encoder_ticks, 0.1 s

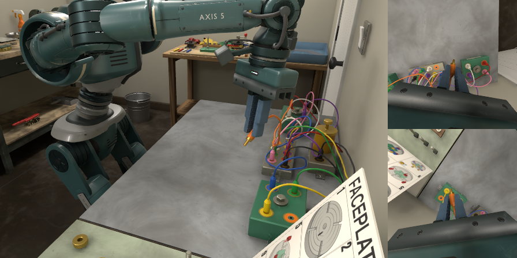R joints 109 31 -107 56 104 -100 -29, 578 -291 237, -8 -10 -99, -79 62 0, 12. L joints 107 20 -100 61 108 -102 16, 553 158 235, -13 6 -99, 41 91 0, 12. Torso joints 408. Base. Camera 657 -809 484, -33 84 -44, 93 36 0
3293,2398,826,2686,3235,910,1717,12,3263,2281,905,2738,3273,891,2225,12,408,0,0,2048

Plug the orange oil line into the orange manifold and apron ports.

3290,2430,857,2678,3252,973,1742,0,3271,2245,917,2764,3251,988,2371,0,407,0,0,2048
